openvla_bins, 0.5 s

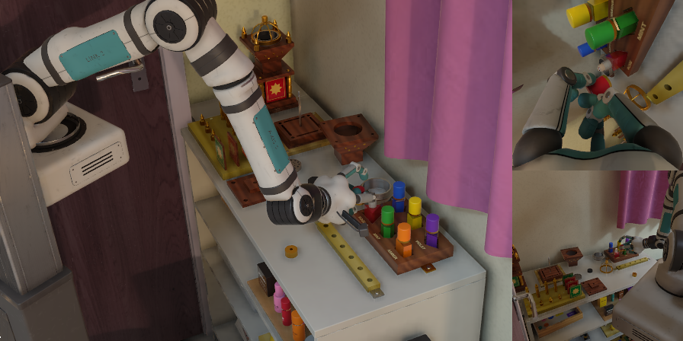R 214 53 1706, 60 -5 80, -80 0 60, 21, tips 0 -18 146, -22 7 87, -9 -14 111, -12 18 146, -39 -13 146. Base. Camera 1115, -8 -83 -55

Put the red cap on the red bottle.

148 117 141 128 123 125 29 128 128 128 128 128 128 128 128 128 128 128 128 128 128 128 128 128 128
